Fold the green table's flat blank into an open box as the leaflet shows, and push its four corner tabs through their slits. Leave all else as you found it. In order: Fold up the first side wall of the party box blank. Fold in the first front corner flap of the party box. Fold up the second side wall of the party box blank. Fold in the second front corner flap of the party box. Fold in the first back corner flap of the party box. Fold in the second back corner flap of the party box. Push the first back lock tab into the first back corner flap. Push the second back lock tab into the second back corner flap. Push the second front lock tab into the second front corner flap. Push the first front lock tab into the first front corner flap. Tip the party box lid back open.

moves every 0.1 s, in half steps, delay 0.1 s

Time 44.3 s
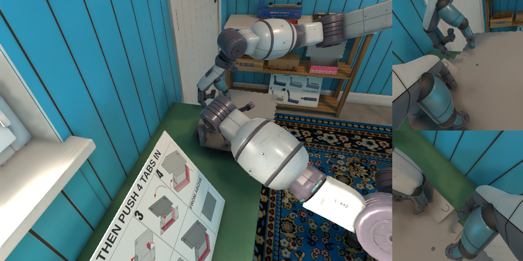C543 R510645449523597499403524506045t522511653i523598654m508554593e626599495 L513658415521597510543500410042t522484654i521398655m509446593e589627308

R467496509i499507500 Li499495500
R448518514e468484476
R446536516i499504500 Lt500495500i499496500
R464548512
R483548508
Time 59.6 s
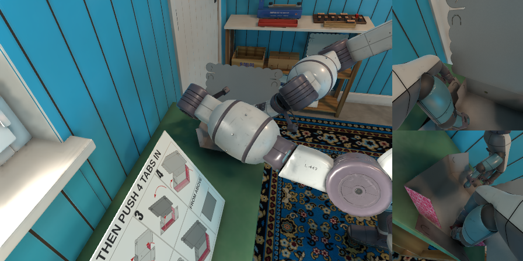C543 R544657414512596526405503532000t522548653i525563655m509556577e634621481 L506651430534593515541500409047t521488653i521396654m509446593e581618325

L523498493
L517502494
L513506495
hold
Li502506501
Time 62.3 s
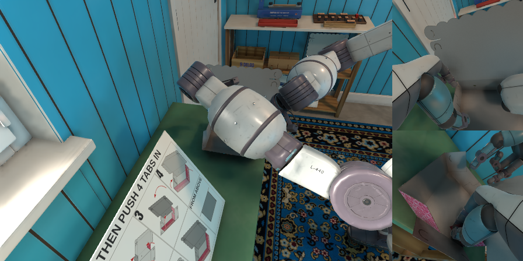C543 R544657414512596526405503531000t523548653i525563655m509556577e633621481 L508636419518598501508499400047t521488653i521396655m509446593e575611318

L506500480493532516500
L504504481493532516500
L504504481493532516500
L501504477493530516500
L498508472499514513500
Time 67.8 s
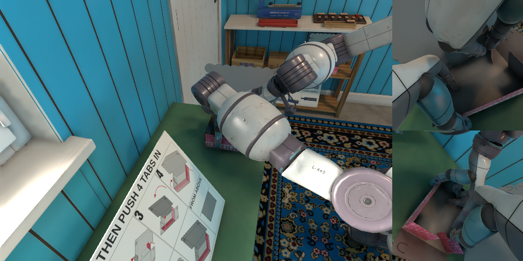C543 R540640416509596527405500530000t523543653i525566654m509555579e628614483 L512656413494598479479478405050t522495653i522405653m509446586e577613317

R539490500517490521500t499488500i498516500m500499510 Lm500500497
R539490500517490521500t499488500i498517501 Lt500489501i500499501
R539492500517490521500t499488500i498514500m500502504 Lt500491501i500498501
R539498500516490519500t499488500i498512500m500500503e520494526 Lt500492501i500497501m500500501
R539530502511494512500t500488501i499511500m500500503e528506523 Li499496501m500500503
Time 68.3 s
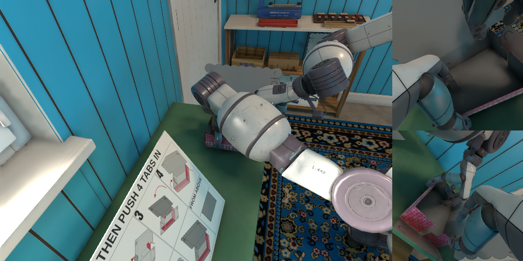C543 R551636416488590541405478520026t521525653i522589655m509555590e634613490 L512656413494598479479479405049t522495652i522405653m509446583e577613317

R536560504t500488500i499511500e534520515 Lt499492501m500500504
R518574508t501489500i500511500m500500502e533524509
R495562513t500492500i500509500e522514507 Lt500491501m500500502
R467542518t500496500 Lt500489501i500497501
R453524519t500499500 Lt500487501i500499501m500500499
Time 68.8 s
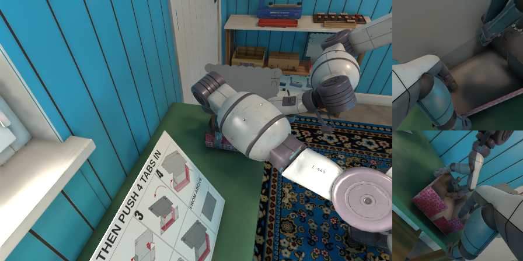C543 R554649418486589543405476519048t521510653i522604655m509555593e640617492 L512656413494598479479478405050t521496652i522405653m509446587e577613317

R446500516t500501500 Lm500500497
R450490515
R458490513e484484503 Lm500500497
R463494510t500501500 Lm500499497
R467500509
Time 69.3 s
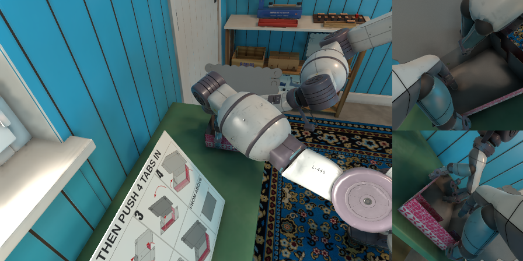C543 R543647421486589543405476519048t521511653i522604655m509555593e636614491 L512656413494598479479478405050t521495653i522405653m509445583e577613317

R473504508
R481506506
Rt501504500
R491506504t501507500
Rt501508501
R491506504t501509501
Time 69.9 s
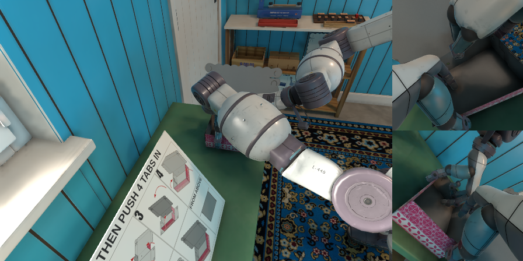C543 R541646421486590542405476519053t521506653i522604655m509555593e635614491 L512656413494598479479478405050t521495653i522405653m509445582e577613317

R486506503500498502500t502510501
R480506502500496502500t502511500
R480506500t502513500
R482506500t502516500
R485506497t503518500
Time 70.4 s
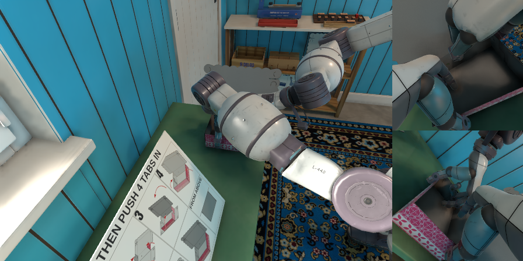C543 R539646421485589542404476517055t519503653i522604655m509555593e634614491 L512656413494598479479478405049t521495653i521405653m509445582e577613317

R485506495t504520500
R485504495t506521500 Lm500501501
R483504496t508523500 Lt501489500i500498501
R482504494t509524500
R482502494t510526499 Lt501491500i500497501m500500502
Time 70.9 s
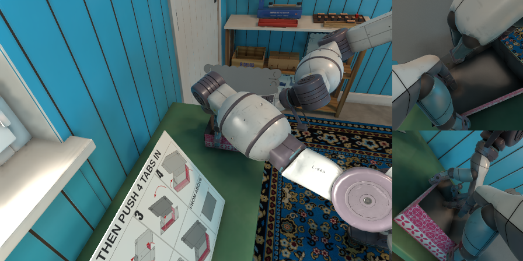C543 R539647419485589542404476517055t516504653i522604655m509555593e633614489 L511656413494598479479478405048t520494652i522406653m509446583e577613317

R484502493t511527499 Lt502492501i500496501m500500503
R488502492t512528499 Lt502493501i500495501m500500503
R508502490t513529499e500500500 Lm500500503
R528502488497500503500t514529498e510504506 Lm500500503
R520500477487500507500t513526498e518512506 Lt503492501i500494501m500500503e500502502
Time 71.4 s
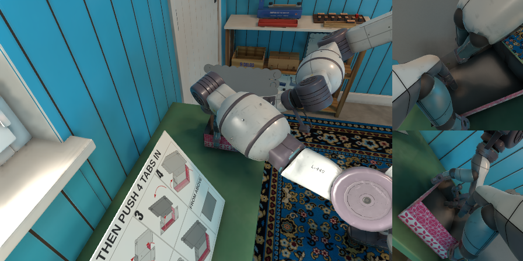C543 R542647417484589542404476516041t523518653i522604655m509555593e634614490 L511657413494598479479478405049t519495652i522406653m509446587e577613317

R499500469475498510500t508518498e521518502
R486500466470496513500t504509499e525518503 Lm500500502
R483502469468496513500t502505499e528520506 Lt503493501
R484502467466494514500t500502500e530522506 Li500494502
R484502467467494516500t499499500e530522506 Lm500500501
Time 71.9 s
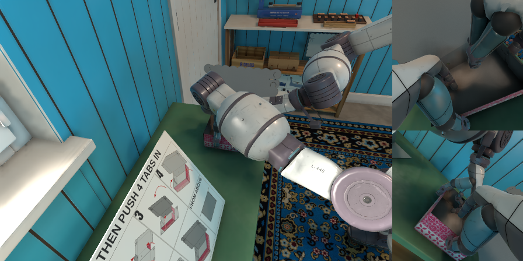C543 R541646408474595519406471520033t528526653i522604655m509555593e640619491 L511657413494598479479478405049t519495652i522406653m509446590e576612317

R484502467467494516500t498497500e531522503
R484504467469496515500t497494500e531522503
R487504468468494513500t497493500 Lt502492501
R487504470470494513500t497492500
R480504482479496509500t497493500
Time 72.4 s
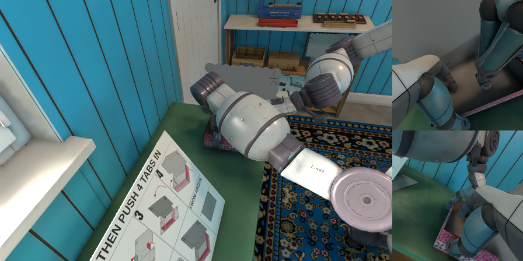C543 R538645398463592492409466524041t524518653i522604655m509555593e647624491 L511656413494598479479478405049t519495652i522406653m509446591e576612317

R472506494t498494500
R466506503 Li500494501
R469506507 Lt503491501m500500499
R477504507t499500501
Rt500504501
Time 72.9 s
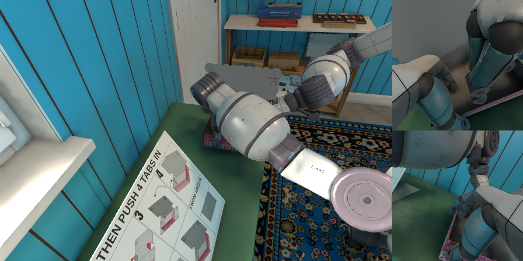C543 R533645397462592488410465525054t522505653i522604655m509555593e646624489 L511656413494598479479478405049t519495652i522406653m509446590e576612317

Rt499508501
Rt499511501
Rt499512500e499496504
R488508509500502502500t499513500
R485508514500504502500t500514500
R485508518t499516500
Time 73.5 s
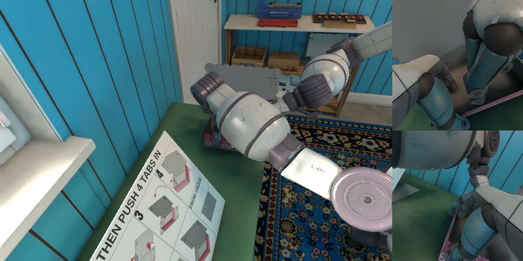C543 R532645397461591488410465525055t522504653i522604655m509555593e646624490 L511656413494598479479478405049t519495652i522406653m509446590e576612317

R485508518t499518500
R488508519t497520500
R488506521t496522500
R486506521t494523499
R487506523t493525499
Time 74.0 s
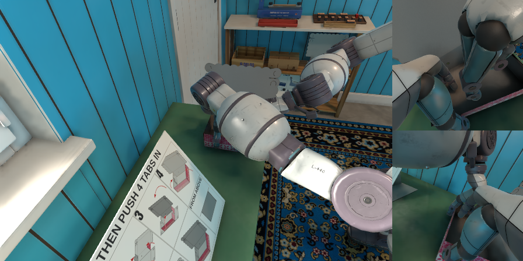C543 R533645399462592487410466526055t526504653i522604655m509555593e647624491 L511656413494598479479478405048t519494653i521405653m509446590e576612317

R487506523t492526499
R487506525t491527498
R487506525t490529498
R493506524t490530497 Lt502496500
R516504509t489530497e513498511 Lm500500501
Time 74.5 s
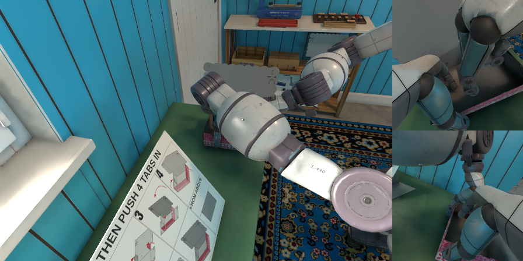C543 R533645401462591487410466527053t525506653i522604655m509555593e649623493 L511656413494598480480479404045t520490653i521404653m509446590e576612317

R536504496t490530497e518506508 Li500496501
R529504493e513506505
R510504500t495515497
Rt498505499 Li500495502
Rt498500500
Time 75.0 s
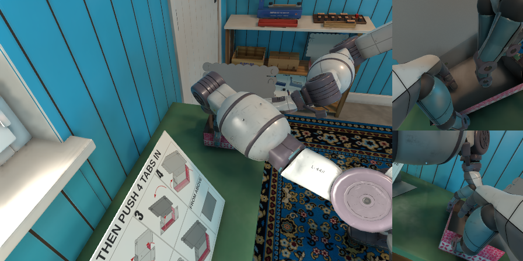C543 R539645400461591488410465527029t515530651i522604655m509555593e651625494 L511657414494598480480479404045t521490653i521405653m509446591e576613317

R495502503t499497500
Rt500494501 Lm500500501
Rt502491501
Rt505489501
Rt506489501
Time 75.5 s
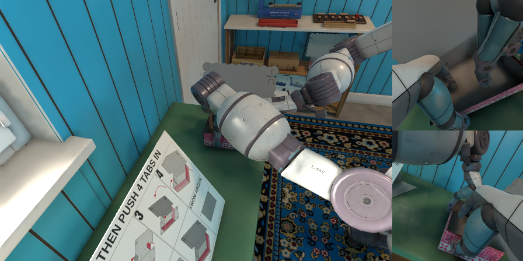C543 R539645401461591489410464526038t517520653i522604655m509555593e651624494 L511656414494598480480479404044t521490653i521405654m509446592e576613317

Rt505492501
hold
R496502501t501502500i500499500 L504542491
R497480507500498500500t500505500i500496500 L495516487491498498500i500494501
R499452515500494498500i500495500 L484484481497494497500t501498501i500492501m500500501
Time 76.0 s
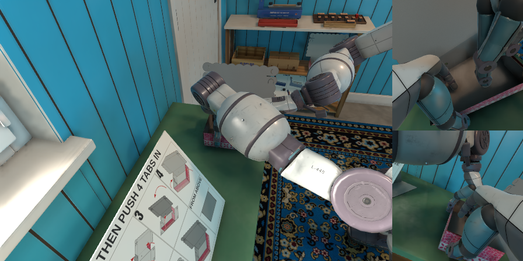C543 R539644401461591488410464526043t521515653i522603655m509555593e651624494 L511656413495598480480479404044t521489653i521403654m509446592e576613316

R495438524499500496500t500504500i500495500e482466522 L482442482505494497500t500499501i500493501
R491440525500508490500t500504500i500495500e472466510 L488402490512496497500i500496500
R488460521500518484500i500495500e461478488 L492402493512494497500
R487482513499524478500t500503500i500495500e452492468 L490428494506490499500
R484502512500530473500t500504500i500495500e447500454 L487462495501478496500
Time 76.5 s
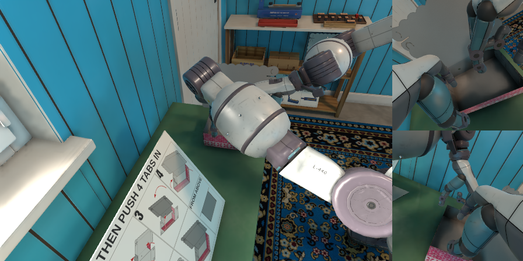C543 R538632406469595490410474534034t521520654i522595655m509555593e644618494 L508638410498599487486487402047t521488654i521396655m508446593e574608313

R480506513500532473500i500495500e444500451 L485484497499468496500
R482508510502530473500t500504500i500495500e446496449 L487496497497464495500
R484510510502530473500t500504500i500495500e447496448 L491500496497464497500
R483510508502530473500t500504500i501495500 L489494496497464497500
R485516507500532473500t500505500i501495500 L489502496497464497500
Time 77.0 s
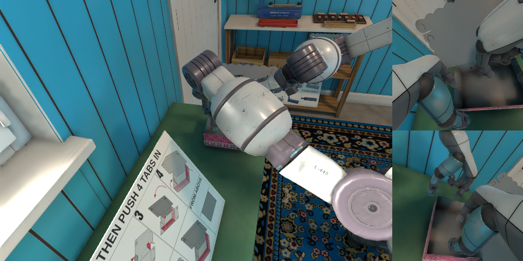C543 R534634410490599496418494557025t521526654i522588655m509555593e631617482 L505635410506599486515485402047t521488654i521396655m508446593e574608311

R487540507504534481500t500505500i501495500 L485500497497464497500
R491570506508536488500t500505500i500495500 L485500495498462498500
R497596503507528496500t500505500i500495500e504528462 L485500495498462498500
R502604500506518499500t500505500i500495500e515530476 L487502495497464497500
R502578500t500505500i501495500 L489504496497464497500
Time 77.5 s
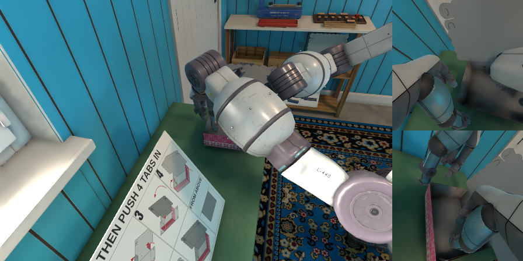C543 R532651411500600500435500576014t522533654i523580655m509555593e628622472 L501634408514598487546482413047t521488654i521396655m508446593e575609311

R502538500502504500500t500505500i501495500 L489506496497464497500
Rt500505500i501495500 L488510492498466498500
Rt500506500i501495500 L486520491498470498500
Rt499506500i500495500 L489552488498480498500
Rt500506500i500495500 L495580485
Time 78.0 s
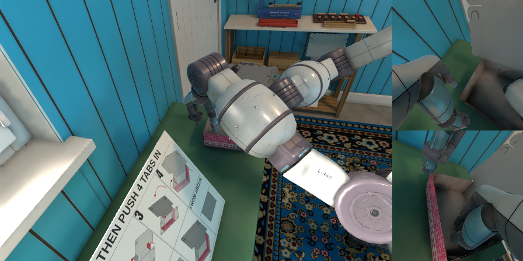C543 R532656411500600501436499577002t522541654i524573655m509555593e629624471 L498639407520597490567479429047t521488654i521396655m508446593e576612312

Rt500506500i500495500 L499572488
Rt500506499i501495500
R500508500t500506500i501495500 L500502500
R502520500t500502499i500498499
R502532500t501510497i502490496m500500498 L514502497
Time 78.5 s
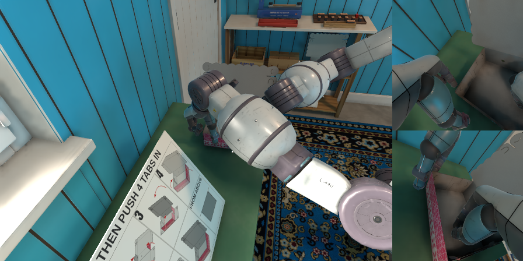C543 R532657411500600501436499577000t521549654i525567655m509555593e630625470 L498648405520597490567478429047t521488654i521396655m508446593e579615311

R500538500t502520493i503480492m500499496 L527502492
R500540502t504529488i505472488 L531504491
R501540504m500500496 L519504494
R501540504502500498500m500500496 L508506498
R501540504m500500496 L502506502500500498500i501504500
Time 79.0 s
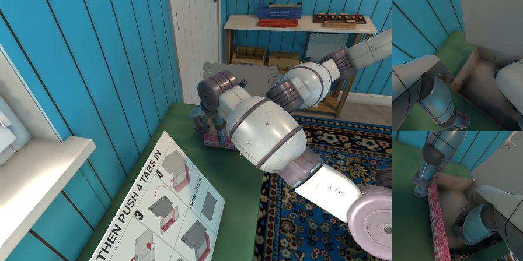C543 R532657410498600500436499577000t520551653i526563655m509554587e631625470 L504647403519598490568479429049t521488654i520391654m508446593e581618307

Rm500500496 Li501506501
Rm500500496 Li502508501
Rm500500496 L496506501i502509501e495494497
Rm500500496 Li502510501e488482484
Rm500501497 Li502511500e480468474
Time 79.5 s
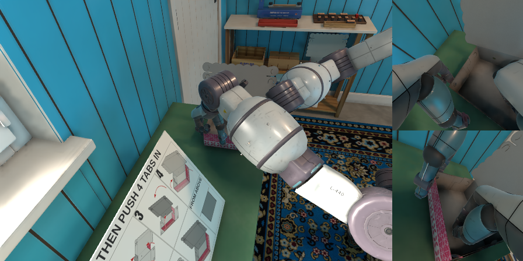C543 R532657410498600500436499577000t520551653i526563655m509554581e631625470 L504647404519598490568479430049t521488654i520392654m508446593e581616305

L498506500i503511500e476460466
Rm500501499 Li503512500e476456466
Rm500501499 Le477454468
L500504502i503512500e480462476
L505504505502500498500i503512500e491482486
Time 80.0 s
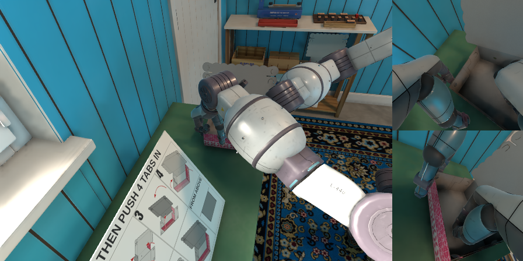C543 R532657410498600500436499577000t520551653i526563655m509556579e631625470 L504647404519598489568479430049t521488654i521393654m508446593e575606298

L508506508i503513500
L508504510500500498500i503514500
L508504510i504515500
L509504512i504516500
L509504512
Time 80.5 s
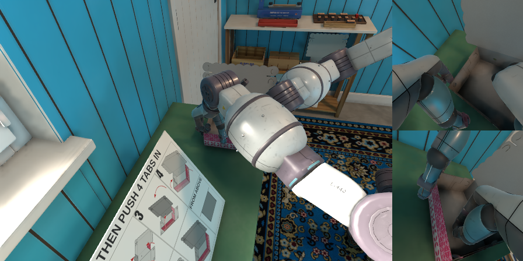C543 R532657410498600500436499577000t519551652i526563655m509556578e630625470 L505648404519598490570479432049t521488654i520392654m508446593e575606298

L509504514i505517500
L509506514i505518500
L512506516
L512504516i505519500
L511504514i506520500
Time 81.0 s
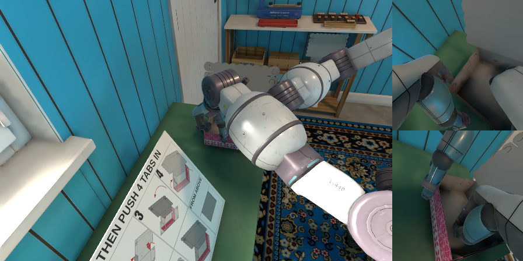C543 R532657410499600500436499577000t518551652i526563654m509556578e631625470 L506648406519598490570479432049t521488654i520393654m508446593e575606299

L499506513
L478506513i506521500
L468494513
L474472510
L484464512507506496500i502508499
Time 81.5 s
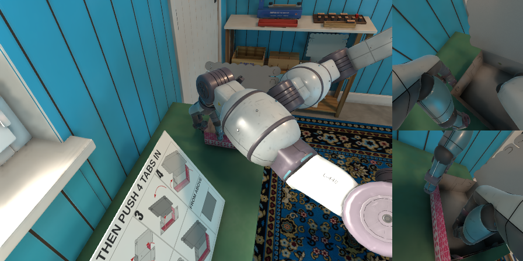C543 R532657410498600500436499577000t518551652i526563654m509556578e631625470 L501645409520597490569479431041t521488654i525408655m508446593e572604303

L493480524519512492500i501502500
L498504535526518490500i500497500
L499514541530522489500i497488501
L499514541532522489500i496486500
L498516537532520489500
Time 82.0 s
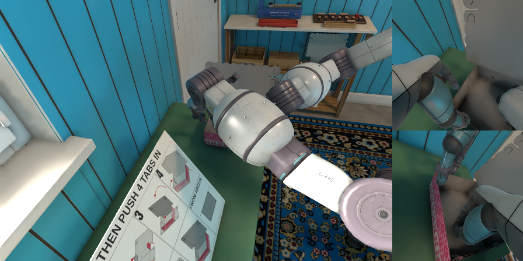C543 R532657410498600500436499577000t518551652i526563654m509556578e631625470 L502643417527596507556490418044t521488654i523401655m508446593e574607307

L501526541528516490500
L505544552519510492500i499498500
L516550552509506496500e509520533
L524536534503502497500e510516508
L523512511e509510486
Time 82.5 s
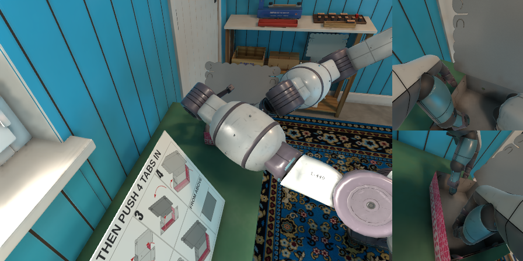C543 R532657410498600500436499577000t518551652i526563654m509556578e630625470 L506650428533593518548500412047t521488654i521396655m508446593e576612314

L522504497e506504474
L518506496e503500475
hold
hold
Li502505500
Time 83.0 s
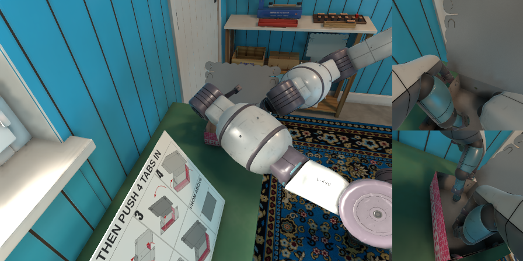C543 R532657410498600500435499576000t518551652i526563654m509556578e631626471 L510650428533593519549500413049t521488654i520392654m508446593e577612310

hold
L502508500i502506500
L504508499500506498500i502507501
L505508497500508500500
L503508495i503510501
L505508493
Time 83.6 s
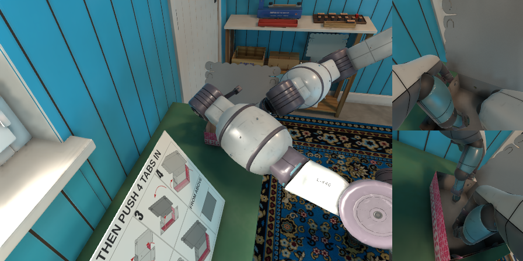C543 R532657410498600500436499577000t518551652i526563654m509556578e631625470 L510650427533593519547501412050t521488654i519390654m508446593e577613309

L502508491i504513501
L502508491i504515501
L502508489i504517500
L504508489i504519500
L503508487i504522500
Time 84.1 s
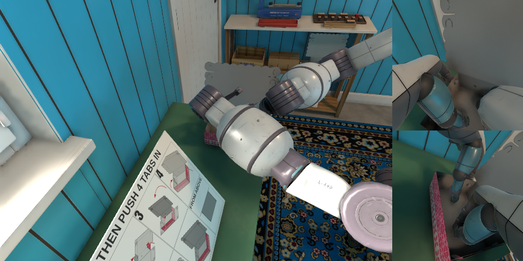C543 R532657410498600500436499577000t518551652i526562654m509556578e631625470 L511650426533593519547501412052t521488654i520386654m508446593e578613308

L501506487i504525500
L501506485i504527500
L490506492i504530500
L468506503i505531499
L459506511i504531499
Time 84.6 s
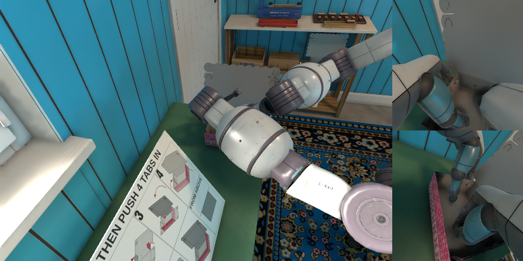C543 R532657410499600500436499577000t518551652i526562654m509556578e631625470 L508650425533593518547501412048t521488654i523394655m508446593e577612309

L471506507i503525498
hold
Li500506499
Li500502499
Li499500500
Li499497500
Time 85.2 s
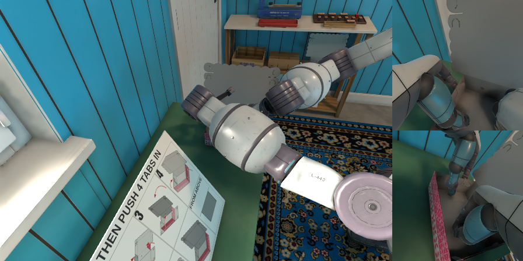C543 R532657410498600500436499577000t518551652i526562654m509556578e630625470 L505650426533593518546501411040t521488654i524410654m508446593e575611312

L496506499i499495501
Li499493501
L494506501500500498500i499491500
Li499492500
Li499494500
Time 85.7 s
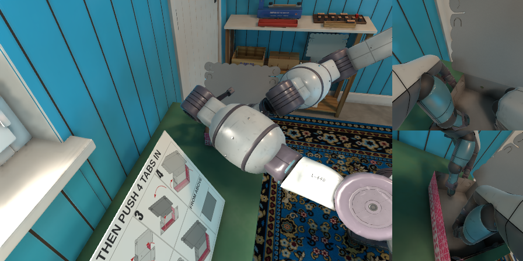C543 R532657410498600500436499577000t518551652i526562654m509556578e631625470 L505650426534592518546500411045t521488654i522399655m508446593e575610312

L495500495498500500500
L489480478496498501500
L484464465490494502500i500499500
L486472464483488506500
L489488470475484508500
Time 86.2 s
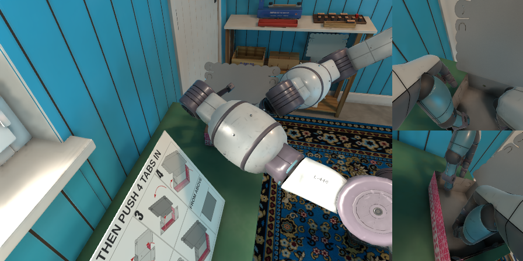C543 R532657410498600500436499577000t518551652i526562654m509556578e631625470 L503644420530594513550496414047t521488654i521396655m508446593e574607307

L491498469471482508500
L489496470472482510500
L491500469472482510500
L492504471474484510500e489476486
L492526463481488506500e498488480
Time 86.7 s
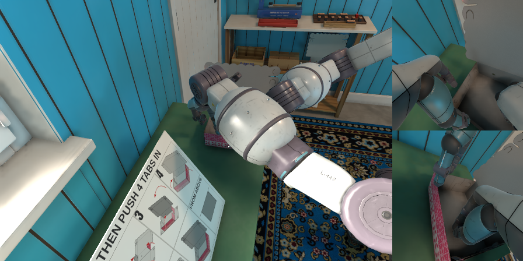C543 R532657410498600500436499577000t518551652i526562654m509556578e631625470 L502643411521598494564482425047t521488654i521396655m508446593e571602302

L492540457488492503500e505500474
L503532469
L513514485
L518506496
L514506499
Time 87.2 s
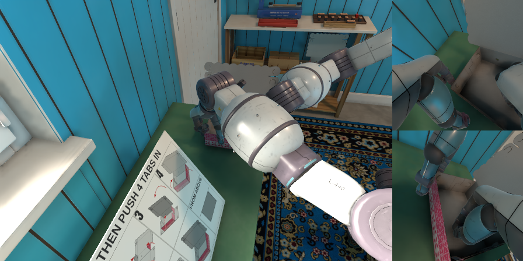C543 R532657410498600500436499577000t518551652i526562654m509556578e631625470 L504647404520598490567479429048t521488654i521394655m508446593e573603296

hold
L500506500i501505500
hold
Li502508500
hold
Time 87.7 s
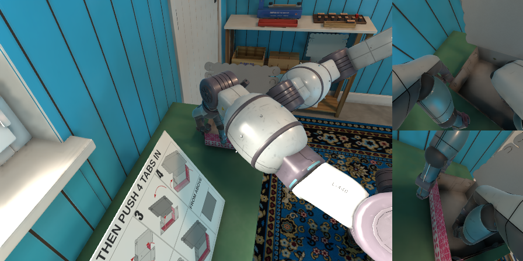C543 R532657410498600500436499577000t518551652i526562654m509556578e631625470 L505647404520598490567479429049t521488654i520391654m508446593e574603295

L500506502i502509500
L507506505i503510501
L512506508i503511501
L512506510i503513501
L511508512500502498500i504515501
L511508514i504517501
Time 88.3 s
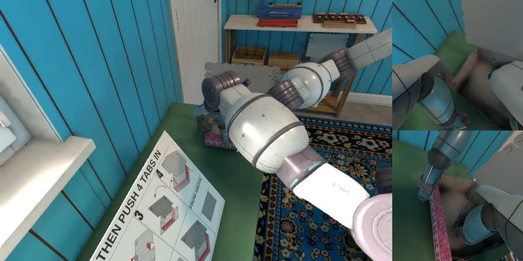C543 R532657410499600500436499577000t518551652i526562654m509556578e630625470 L506647404519598490569480430050t521488654i519389654m508446593e574603295

L512508516i505518500
L512508516i505519500
L514508515i505520500
L514508515i505521500
L514508515i506522500
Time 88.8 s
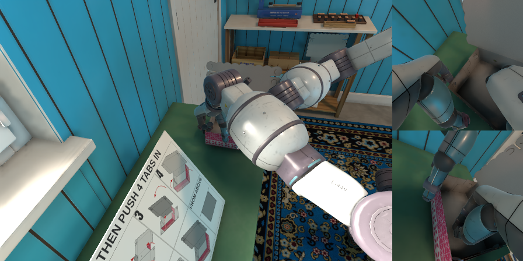C543 R532657410499600500436499577000t517551652i526562654m509556578e631625470 L507647406519598490569480431050t521488654i520390654m508446593e574604297

L514508515i506523500
L506508517i506524499
L483508516i506525499
L466506514i506523499
L472504510i505519499
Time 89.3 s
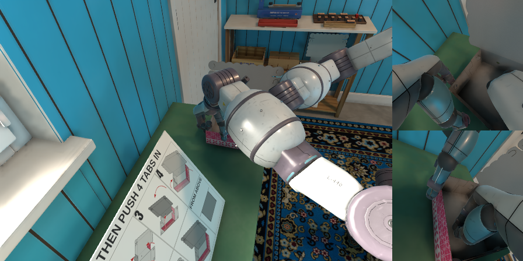C543 R532657410499600500436499577000t516552652i526561654m509556578e631625470 L504648409520598490568479430043t521488654i523404654m508446593e573603301

Li503511499
Li501504500
Li501500500
Li500498500
Li500496500
Li499494500
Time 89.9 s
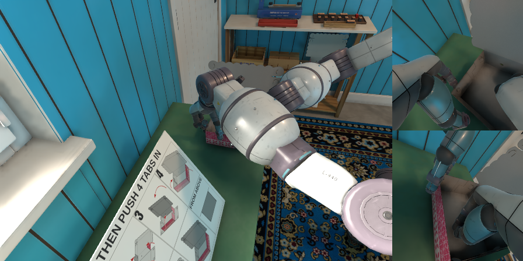C543 R532657410498600500436499577000t516552652i526562654m509556578e631625470 L503647409520598490567479429041t521488654i526407655m508446593e572603302

Li499493500
Li497493500
Li497494500
Li497496500
R499542504 L498508500500508498500
